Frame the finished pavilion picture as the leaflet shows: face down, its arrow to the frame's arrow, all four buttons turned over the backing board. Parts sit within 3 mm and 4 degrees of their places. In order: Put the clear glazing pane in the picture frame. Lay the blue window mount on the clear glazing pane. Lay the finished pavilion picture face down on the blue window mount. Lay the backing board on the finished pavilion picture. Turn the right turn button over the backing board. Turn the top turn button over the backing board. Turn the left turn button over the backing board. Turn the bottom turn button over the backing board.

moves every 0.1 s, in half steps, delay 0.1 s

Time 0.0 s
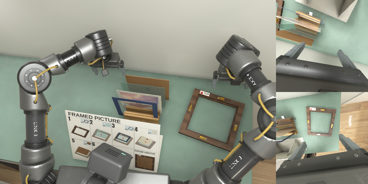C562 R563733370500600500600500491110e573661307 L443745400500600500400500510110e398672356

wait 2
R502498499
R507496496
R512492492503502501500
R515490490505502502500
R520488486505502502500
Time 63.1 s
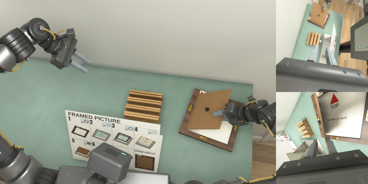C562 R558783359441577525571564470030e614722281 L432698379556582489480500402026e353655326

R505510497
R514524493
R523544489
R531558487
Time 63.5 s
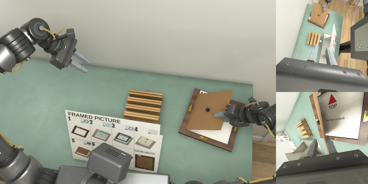C562 R560786359441577525571564470030e614723280 L432698379556582489480500402026e353655326

R535566485
R537568484
R539564483
R539562483
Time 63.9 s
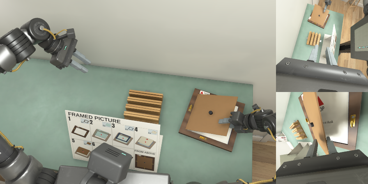C562 R567800356440576525570565471030e615726278 L432698379556582489480500402026e353655326

R537556484501502497500
R531550487
R524538490
R522530489
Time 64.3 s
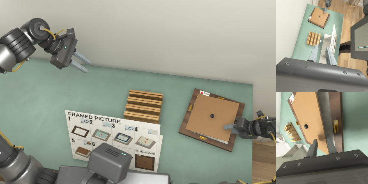C562 R574811353441577525571564470030e615729277 L432698379556582489480500402026e353655326

R521516492
R520504490500500500500
R513498494
hold
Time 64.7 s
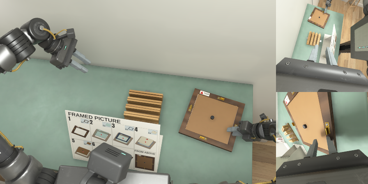C562 R578814351441577525571564470030e615730276 L432698379556582489480500402026e353655326

R500500500
hold
hold
hold
R509496505500504500491
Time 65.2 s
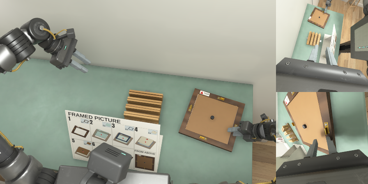C562 R578814351441577525571564470030e615730276 L432698379556582489480500402026e353655326

R521492512500508500470
R539492521500514500500
R545498525500518500500
R528512515500514500500
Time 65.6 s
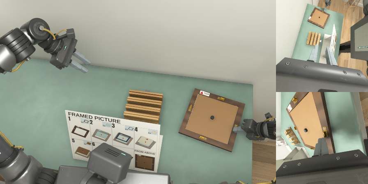C562 R584812354443577529568564465000e615730276 L432698379556582489480500402026e353655326

R500522504
R478518500
R468508502
R470502512
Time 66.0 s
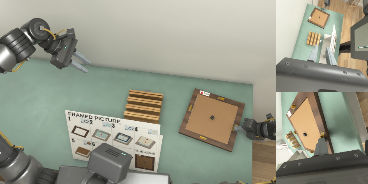C562 R584815355444577532567564462000e615731277 L432698379556582489480500402026e353655326

R477502525
R485500529500500500500
R494500525
hold
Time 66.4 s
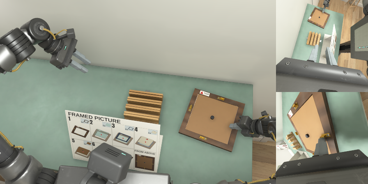C562 R579816360444577532567564462000e614731280 L432698379556582489480500402026e353655326

R501496506
R500488500
R498480501
R495474522
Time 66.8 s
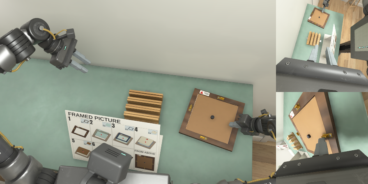C562 R579814361444577532567564462000e614730282 L432698379556582489480500402026e353655326

R494474552500502500500
R492484584
R490496607500502500500
R492502620500502500500
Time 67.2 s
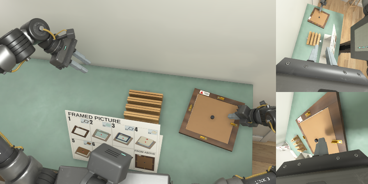C562 R578810373444577532566564462000e613729289 L432698378556582489480500402026e353655326

R492502620500504500500
R492502611e453504603
R492506593e452506588
R495520558502502499500e468512558
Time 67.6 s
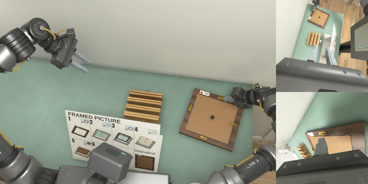C562 R576811396445577533565564460000e605730311 L432698379556582489480500402026e353655326

R497532521e485518523
R498526487e506514490
R495510471
R485502469
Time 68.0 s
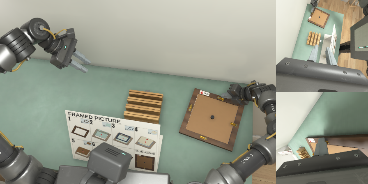C562 R575816400445576534565564460000e601733318 L432698379556582489480500402026e353655326

R475498477
R471500485
R476500492
R485500496
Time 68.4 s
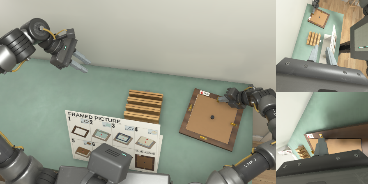C562 R571816395445576534565564460000e604733313 L432698379556582489480500402026e353655326

R493500499
R496494497
R496484497
R482474495
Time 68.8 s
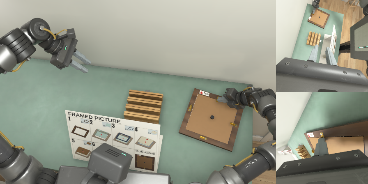C562 R570815395445576534565564460000e604732312 L432698379556582489480500402026e353655326

R461472492
R428482489
R405494488e496494506
R391500486
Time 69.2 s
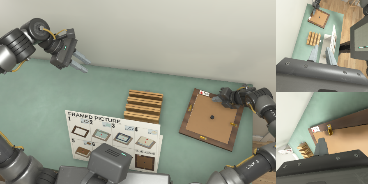C562 R560810393445577534565564460000e605731311 L432698379556582489480500402026e353655326

R387500488
R392500488
R403504487
R429514490500500500500
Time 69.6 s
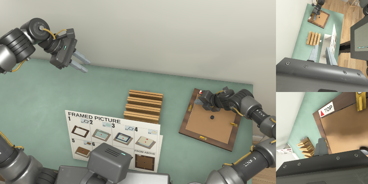C562 R538811391445577534566564460000e603731315 L432698379556582489480500402026e353655326

R456528492
R489526501
R512518503e499504503
R530508501e505498493
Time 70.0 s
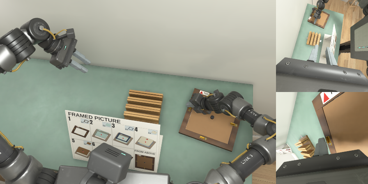C562 R531815390446577534566564460000e600735319 L432698379556582489480500402026e353655326

R532502493e511496481
R528502484e514498478
R517502476e514498478
R509502473
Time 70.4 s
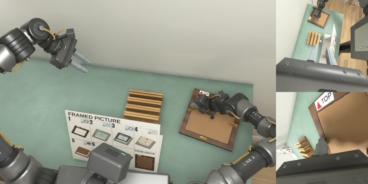C562 R536816388445577534565564460000e602734316 L432698379556582489480500402026e353655326

R503498479
R500498487
hold
hold
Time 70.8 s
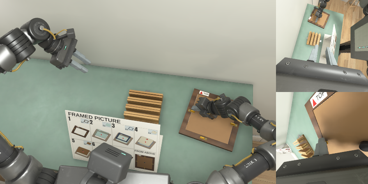C562 R537816385445577534565564460000e604734313 L432698379556582489480500402026e353655326

hold
R501490502
R504478498
R505470478
R506474448
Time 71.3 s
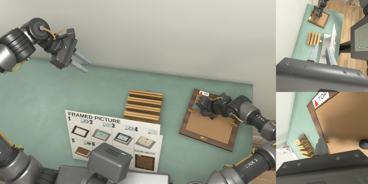C562 R537813384445577534565564460000e604733312 L432698379556582489480500402026e353655326

R508486416
R507496392
R508502380
R508502380
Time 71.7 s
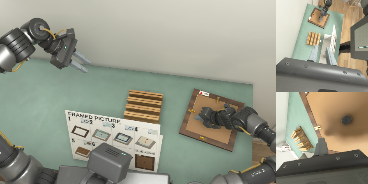C562 R539811367446577534566564460000e610732299 L432698379556582489480500402026e353655326

R506504390
R503508407
R503520443
R503532479
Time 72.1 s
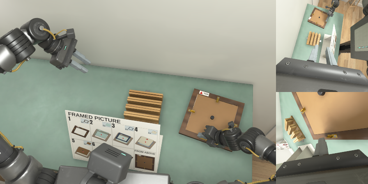C562 R540812346446577534566564460000e614733280 L432698379556582489480500402026e353655326

R505528511
R509512527e497498526
R519502529
R527498523
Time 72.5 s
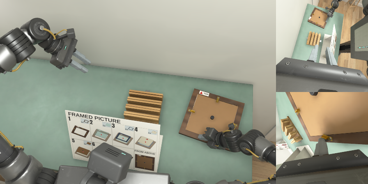C562 R541816348445577534566564460000e614734280 L432698379556582489480500402026e353655326

R529498513
R526500507
hold
R505502502
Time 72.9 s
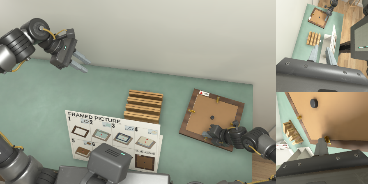C562 R546816350445576534565564460000e614733280 L432698379556582489480500402026e353655326

hold
hold
hold
R501492502
R501480502500502500510
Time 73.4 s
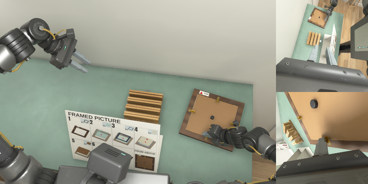C562 R546816350445577534565564460000e614733280 L432698379556582489480500402026e353655326

R512460501500500500509
R528446498500500500524
R552438492
R568438489500500500531
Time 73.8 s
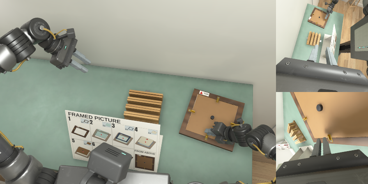C562 R550807350445577534565564460008e615732276 L432698379556582489480500402026e353655326

R580440490
R582440491500500500527
R582440491
R580440490498500501513
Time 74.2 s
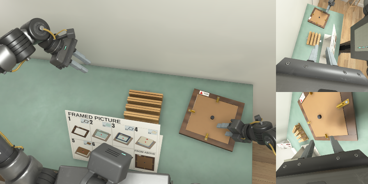C562 R566795348445576535565565460055e615730264 L432698379556582489480500402026e353655326

R573444489
R564452491499498498504
R546468493499498498500
R530478497
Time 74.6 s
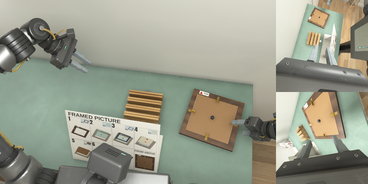C562 R580784346445577534565564460070e615730259 L432698379556582489480500402026e353655326

hold
R503496501
hold
R500500500
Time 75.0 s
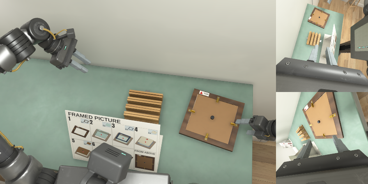C562 R583782346445577534565564460070e615729260 L432698379556582489480500402026e353655326

hold
hold
hold
hold
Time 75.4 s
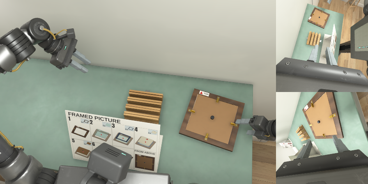C562 R583782346445577534565564460070e615729260 L432698379556582489480500402026e353655326

hold
hold
hold
hold
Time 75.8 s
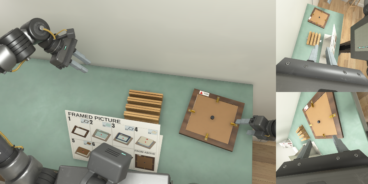C562 R583782346445577534566564460070e615729260 L432698379556582489480500402026e353655326

done
